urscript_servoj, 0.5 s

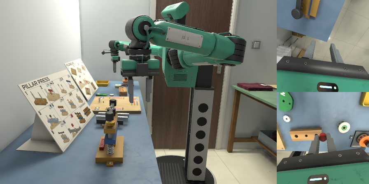R joints 91 59 -84 112 -87 97 35, 532 -303 181, -1 0 -100, 30 -95 0, 21. L joints 71 113 -63 86 96 -101 -100, 264 796 254, -2 0 -100, -96 -26 2, 42. Torso joints 623. Base. Camera 234 1424 431, 5 -97 -24, -100 -6 2
servoj([1.5855, 1.0342, -1.4589, 1.9532, -1.5152, 1.6847, 0.6143]) # right
rq_move(207) # right
servoj([1.2371, 1.9675, -1.0976, 1.4946, 1.6775, -1.7575, -1.7376]) # left
rq_move(158) # left
set_torso([0.623])
set_base([0.000, 0.000, 0.0000])

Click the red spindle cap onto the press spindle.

servoj([1.5868, 1.0356, -1.4586, 1.9571, -1.5153, 1.6858, 0.6170]) # right
rq_move(255) # right
servoj([1.2388, 1.9703, -1.0991, 1.4952, 1.6797, -1.7564, -1.7395]) # left
set_base([0.001, 0.109, 0.2833])
